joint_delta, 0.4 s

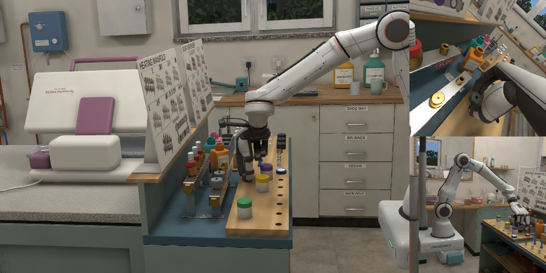R joints 6 13 111 -62 60 82, 592 -172 910, 1 0 -100, 25 -97 0, 41, tips 21 36 176, 34 97 178, 9 98 178, -14 57 94, -31 55 85. Torso joints 441. Base. Camera 450 1349 1435, 17 -95 -25, -98 -17 -5

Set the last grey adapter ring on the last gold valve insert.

R500502498499504503488t500505500i500492500m500492500r500500500l500500500 B500500500
